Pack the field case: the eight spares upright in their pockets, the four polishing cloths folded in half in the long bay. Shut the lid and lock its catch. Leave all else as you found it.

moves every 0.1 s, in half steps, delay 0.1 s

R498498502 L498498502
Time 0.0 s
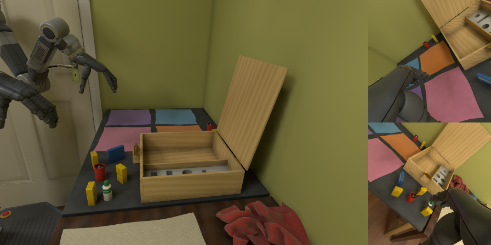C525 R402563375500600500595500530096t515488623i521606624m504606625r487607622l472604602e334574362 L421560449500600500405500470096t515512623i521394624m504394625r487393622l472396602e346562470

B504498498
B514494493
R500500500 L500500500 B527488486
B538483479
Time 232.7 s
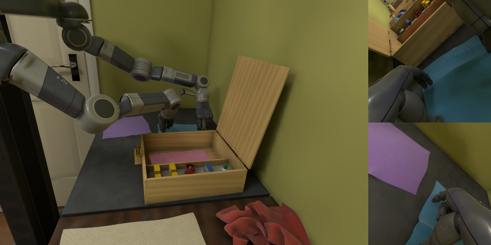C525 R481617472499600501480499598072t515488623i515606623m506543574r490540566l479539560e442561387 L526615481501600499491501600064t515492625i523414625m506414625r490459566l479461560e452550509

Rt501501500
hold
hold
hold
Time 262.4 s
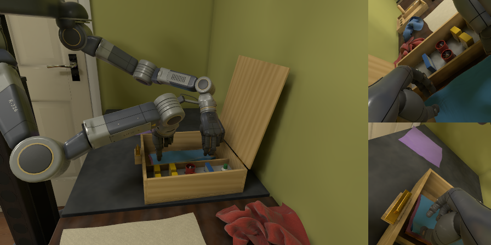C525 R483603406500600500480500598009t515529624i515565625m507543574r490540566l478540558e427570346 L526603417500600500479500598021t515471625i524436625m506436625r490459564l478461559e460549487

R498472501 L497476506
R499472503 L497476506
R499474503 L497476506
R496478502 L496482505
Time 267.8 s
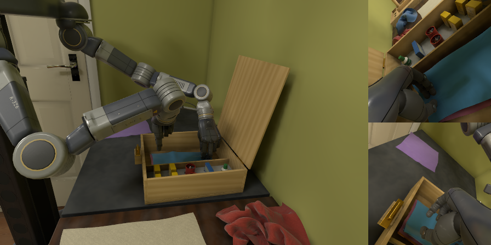C525 R483593406500600500480500598009t515529624i515565625m507543574r490540566l478540559e430567345 L525613424500600503479497598006t516461622i523442624m506440624r490460563l479461557e458552489

L492498515i500499501l500500498
L495498512r500499498l500500499
L497498511t500502501m500500501r500499500
Lr500500501l500500501
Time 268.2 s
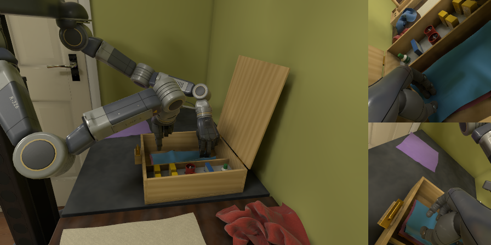C525 R483593406500600500480500598009t515529624i515565625m507543574r490540566l478540559e430567345 L524613427500600503479497598010t515465624i523440625m506440624r490459560l479460555e456553492

Lr500500502
Li500501500m500501500r500500502l500500502
Lr500500502
hold
Ll500500501
L497494499r500500501
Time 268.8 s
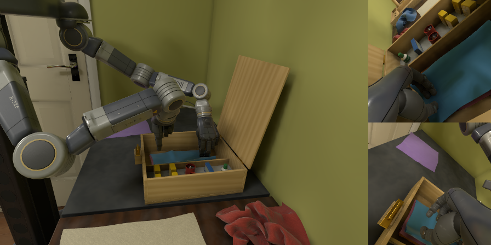C525 R483593406500600500480500598009t515529624i515565625m507543574r490540566l478540559e430567345 L524613428500600503479497598011t515466624i523441625m506440625r490459563l478460557e456554492

L499494494
L500496491
L501496488t500504500i501495500m500496500r500500502l500500502
L501496488
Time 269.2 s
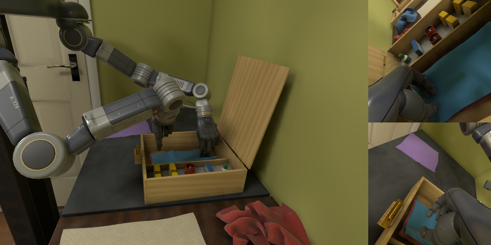C525 R483593406500600500480500598009t515529624i515565625m507543574r490540566l478540559e430567345 L524612426500600503479497598011t515466624i523441625m506440625r490459564l478460558e457553492

L501498488t500504500
L501498488i500498500l501501501
L501496488
L502496490
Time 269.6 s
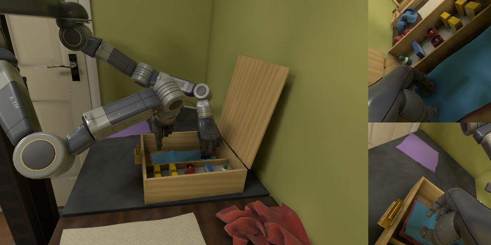C525 R483593406500600500480500598009t515529624i515565625m507543574r490540566l478540559e430567345 L525612424500600503479497598019t515470624i524436625m506436625r490459566l478460560e458552489

L501496488
L501496488
L502498490
L502498495
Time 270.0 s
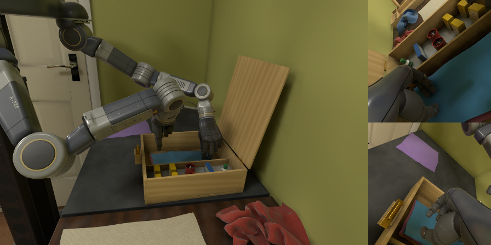C525 R483593406500600500480500598009t515529624i515565625m507543574r490540566l478540559e430567345 L525611421500600503479497598020t515471624i524436625m506436625r490459566l479461560e458552487

hold
L497498499
hold
hold
R499486503e509490495 L496484500
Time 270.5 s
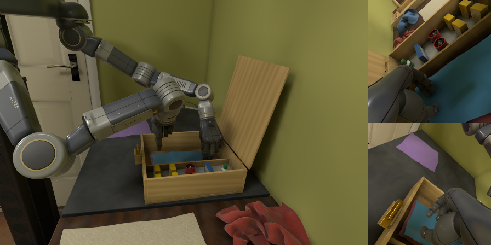C525 R483593406500600500480500598009t515529624i515565625m507543574r490540566l478540559e430567345 L526611420500600503479497598020t515471624i524436625m506436625r490459566l479461560e459551486

R498472505e513486495 L494466501497500499500
R492462515e516486501 L493448504
R485458528 L491436509497500499500e507480526
R482464539 L489430510e506476529
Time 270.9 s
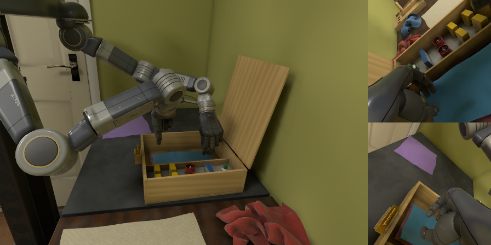C525 R482587408500600500480500598009t515529624i515565625m507543574r490540566l478540559e432565344 L525603420500600502479498598020t515471624i524436625m506436625r490459566l479461560e459550489

R476478549500498500500 L487430514498500501500
R472490551 L483438523498500501500
R471500552500498500500 L477448534
R469504552502498499500 L470470547498498501500
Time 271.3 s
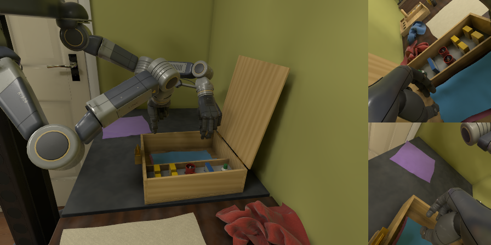C525 R477583419500600500479500598009t515529624i515565625m507543574r490540566l478540559e435564348 L522589425501600500479500598020t515471624i524436625m506436625r490459566l479461560e459546496

R466506552502498499500 L466488556
R466506552500498500500 L464498560500498500500e468516551
R469504548500498500500 L465502562500498500500e465514550
R469504548500496500500 L465502562500498500500
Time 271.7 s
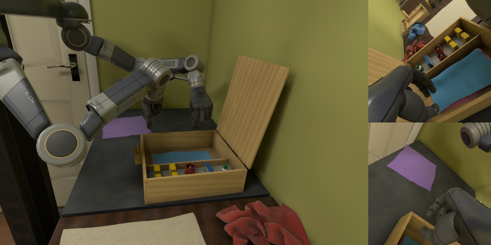C525 R470584430500600500477500597009t515529624i515565625m507543574r490540566l478540559e435566353 L515586437501600500478500597020t515471624i524436625m506436625r490459566l479461560e453549508

R468506551 L465502559501498502500
R468506551500498500500 L465502559501496502500
R466508547502498499500 L464502560
R465512545502498499500 L463504558500498500500
